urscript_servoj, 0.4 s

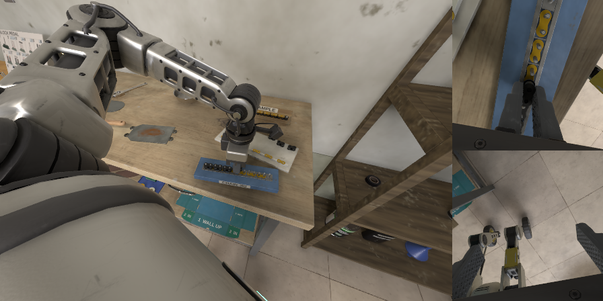R joints -25 127 35 114 -57 81 -139, 373 -279 235, 0 0 -100, 0 -100 0, 110. L joints 105 54 -118 127 -93 72 9, 343 199 50, 0 0 -100, -89 -45 0, 13. Torso joints 438. Base. Head 39 48. Camera 102 49 429, 53 42 -74, 62 -78 0
servoj([-0.4305, 2.2194, 0.6180, 1.9861, -1.0003, 1.4211, -2.4344]) # right
rq_move(0) # right
servoj([1.8258, 0.9344, -2.0648, 2.2120, -1.6211, 1.2551, 0.1489]) # left
rq_move(226) # left
set_torso([0.438])
set_base([0.000, 0.000, 0.0000])
set_head([0.6743, 0.8320])

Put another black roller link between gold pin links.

servoj([1.7988, 0.9288, -2.0757, 2.2047, -1.6521, 1.2357, 0.1560]) # left
rq_move(255) # left
